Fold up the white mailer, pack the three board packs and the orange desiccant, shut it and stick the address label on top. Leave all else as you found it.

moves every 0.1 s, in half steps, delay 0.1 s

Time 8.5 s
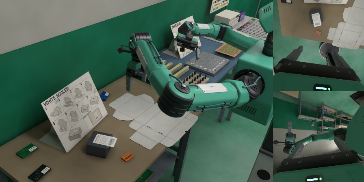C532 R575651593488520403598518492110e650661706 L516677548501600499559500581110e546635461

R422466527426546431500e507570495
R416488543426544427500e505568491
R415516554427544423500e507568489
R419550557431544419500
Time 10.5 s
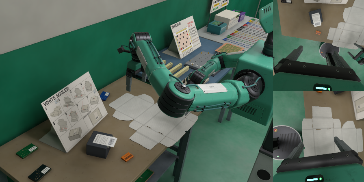C532 R584749611463592486418474550110e657706696 L516677548501600499559500581110e546635461

R584530504510510465500
R574522507509508471500
R562516507509508475500
R550510506508506481500
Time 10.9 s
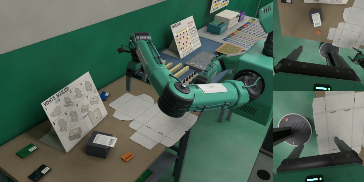C532 R602757612488599495417493556110e658709694 L516677548501600499559500581110e546635461

R536506504506502487500
R524504503505500491500
R512500501
hold
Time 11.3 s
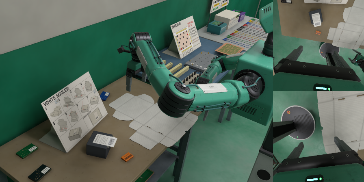C532 R610759613500600500419500558110e657710693 L516677548501600499559500581110e546635461

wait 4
R504498500
hold
hold
R504500500500502500460 L507504507500500500490
R504506500500502500460 L522532535496500498500
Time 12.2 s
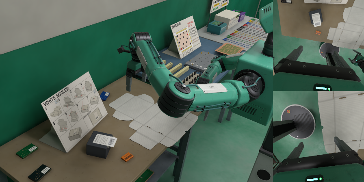C532 R611759613500600500419500558110e657709693 L516677548501600499559500581110e546635461

R502512500500500500460 L538564567495500493500
R502516502498500500460 L544578584495500491500
R502516502498500500460 L546580586495500491500e460486584
R504516502500500500460 L548580584495500491500
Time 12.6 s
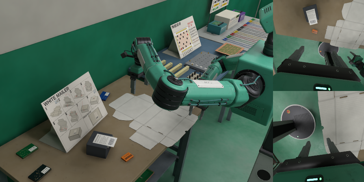C532 R611761613500600500419500559047e658711693 L522689560505600496559500581100e540634471

R504514498500500502472 L549578582495500491500
R504514498 L549580582495500491500
R504516500500500500500 L546580584495500491500
R504516500 L546580586495500491500e473518614
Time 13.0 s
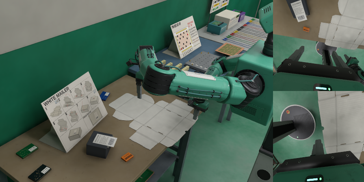C532 R611765613500600500419500559000e659712693 L532707578511599491559500581100e531634492

R502514500 L548580586495498491500
R502514500 L548580584495498493500
R502516500 L546580584495500491500
R502516500 L544578584495500491500
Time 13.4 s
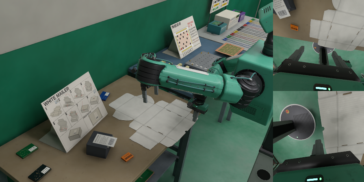C532 R611768613500600500419500559000e660713692 L542725596518597486558501581100e527640516

R504516498 L546580584495500491500e507556616
R504514498 L546580584497500494500e515554613
R502514500 L544580584497500494500e522562607
R502516500 L543580582497500492500e528574600
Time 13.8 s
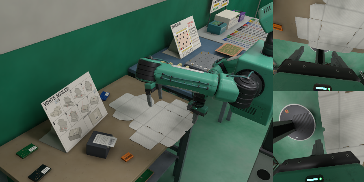C532 R611772613500600500419500559000e661715692 L551743614524595482559501581100e528651540

R502516498 L543584578495500491500e537578595
R500514498 L540590573495500493500e547580596
R500514498 L536592571497500494500e554582589
R502514498 L528596556e554582571
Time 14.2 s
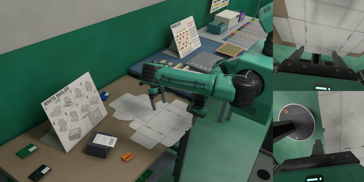C532 R611776613500600500419500559000e662716691 L561761632530593477559501581100e536667561

R502512498 L519594541e552576556
R502508498 L512564522
L503526508
L498504500
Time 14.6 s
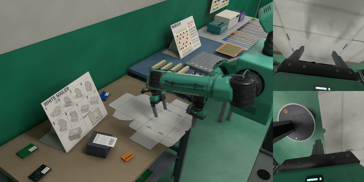C532 R611779613500600499419500559000e663717690 L566780641532592476559500581100e546682573

L500500498
hold
hold
L500498498
R500500498
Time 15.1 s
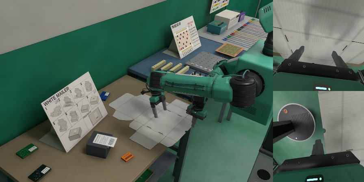C532 R611779613500600500419500559000e663717691 L565781641532592477559500581100e546682574

L500496496
hold
hold
hold
R498516504 L502520500
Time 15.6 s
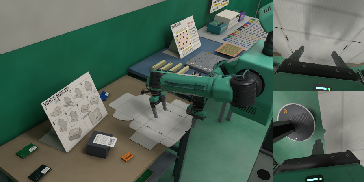C532 R611779613500600500419500559000e663717690 L565781641532592477559500581100e546682573

R495536507 L502542502
R495544505 L502544502
R498542502 L500532500
R500532500 L502518498
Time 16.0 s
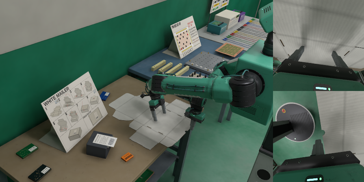C532 R610786615500600500419501559000e664718690 L565789642532592477559500581100e549688575

R500522500
R500510500
hold
hold
